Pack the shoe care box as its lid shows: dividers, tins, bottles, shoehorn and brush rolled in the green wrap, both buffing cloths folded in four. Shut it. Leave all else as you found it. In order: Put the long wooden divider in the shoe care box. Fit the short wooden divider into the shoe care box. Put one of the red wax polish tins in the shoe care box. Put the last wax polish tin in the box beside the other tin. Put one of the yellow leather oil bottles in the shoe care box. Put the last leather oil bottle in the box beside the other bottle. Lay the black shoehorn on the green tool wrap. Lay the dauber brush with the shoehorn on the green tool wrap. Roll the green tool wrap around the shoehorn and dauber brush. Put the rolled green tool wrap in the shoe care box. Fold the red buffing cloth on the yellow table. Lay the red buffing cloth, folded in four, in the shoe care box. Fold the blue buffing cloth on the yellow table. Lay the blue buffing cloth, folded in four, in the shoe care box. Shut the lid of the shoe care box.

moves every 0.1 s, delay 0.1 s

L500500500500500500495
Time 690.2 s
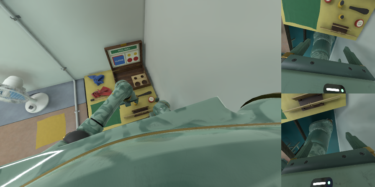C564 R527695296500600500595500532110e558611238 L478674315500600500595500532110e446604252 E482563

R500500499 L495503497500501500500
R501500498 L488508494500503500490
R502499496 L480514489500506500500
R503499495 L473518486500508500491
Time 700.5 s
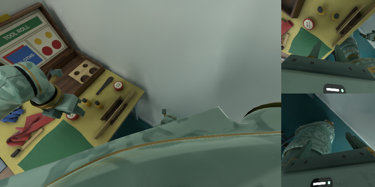C564 R536694277500600500595501532110e567606223 L437605280501600500599499489045e381573236 E482563

B509513430
B508512436
B507510443
B506509450
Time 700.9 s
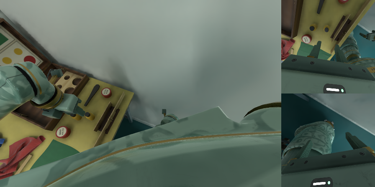C564 R536694278500600500595500532110e567606222 L437605280501600500599499489045e381573237 E482563

B505508459
B504506468
B503504477
B502502486
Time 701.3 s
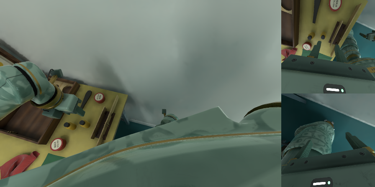C564 R536694278500600500595500532110e567606222 L437605280501600500599499489045e381573239 E482563

hold
hold
hold
E505499
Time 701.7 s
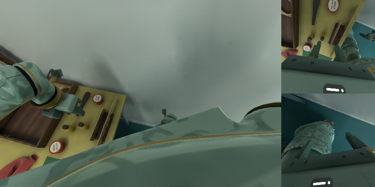C564 R536694278500600500595500532110e566606221 L437605280501600500599500489045e381573240 E482563

E523494
E554487
E588478
E617471
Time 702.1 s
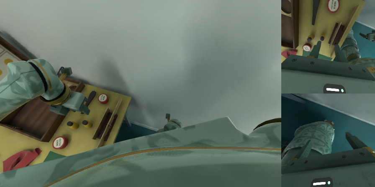C562 R541695272500600500598500520110e564607212 L444606287501600500597499476045e383574255 E489561

E636467
E641465
E633468
E611473
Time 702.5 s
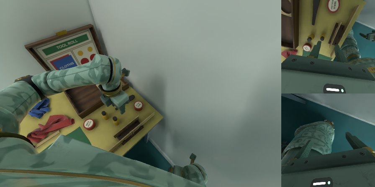C554 R556697243499600500593500464110e544609179 L482608307501600500570500428045e413576312 E522554

E578481
hold
hold
hold
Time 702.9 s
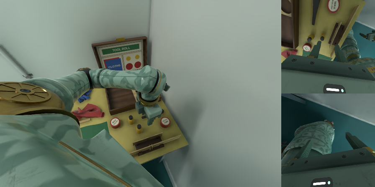C549 R557699223499600500577500436110e525611167 L508610308501600500542499409045e444578335 E541549

hold
hold
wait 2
L504506493500501500497
L509514485500503500500e513506497
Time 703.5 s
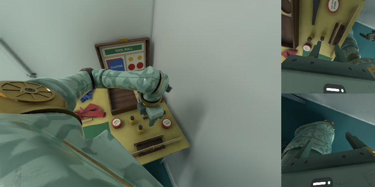C549 R557699222500600500576500435110e524611167 L509610308501600500541500409045e445578336 E541549

L513521479500504500500e518513493
L516524475500504500492e521521487
L517526472500505500500e522527482
L516527473500505500500e519527479
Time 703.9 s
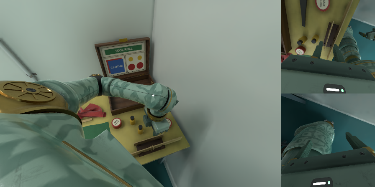C549 R557699222500600500576500435110e524611167 L515620298500600500536500407034e452584333 E541549

L513530479500504499500e509529475
L508532486e499529472
L503528493500501499500e493524476
L501521498500501500497e491516482
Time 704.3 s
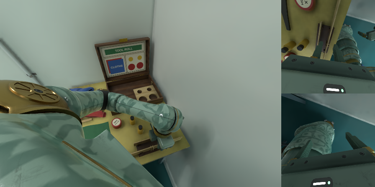C549 R557699222499600500576500435110e524611167 L520633290500600500532500405034e457595323 E541549

L500512500e494508490
hold
hold
hold
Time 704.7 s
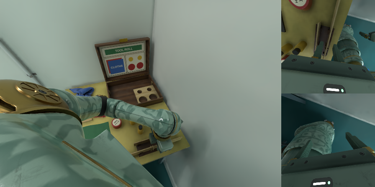C549 R557699222499600500576500435110e524611167 L520637290499600500531500405031e455600318 E541549

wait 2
L500508500
L500517500
L501521499501499499500
L501519499
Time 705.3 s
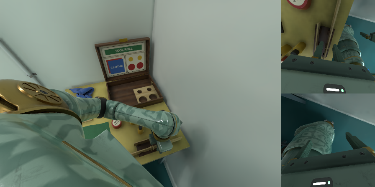C549 R557699222499600500576500435110e524611167 L520641290499600499531500405031e454602316 E541549

L500511500
hold
L500500500
hold
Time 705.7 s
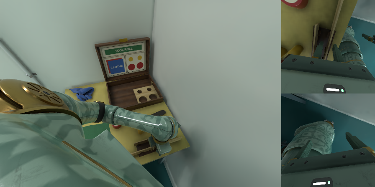C549 R557699222499600500576500435110e524611167 L520646290500600500532500405031e452604312 E541549

L500500500500500500469
hold
hold
hold
hold
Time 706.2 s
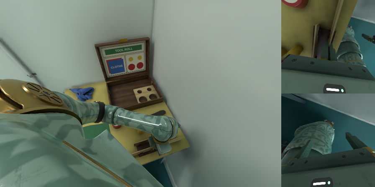C549 R557699222499600500576500435110e524611167 L520646290500600500532500405003e452604312 E541549

hold
L500494500
L500487500
L500482499
L499478500e507492511
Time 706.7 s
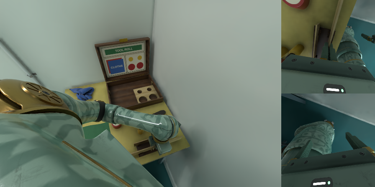C549 R557699222499600500576500435110e524611167 L520644291500600500532500405003e453603314 E541549

L499474501
L500471501
L500467502e516471530
L498466505e514466532
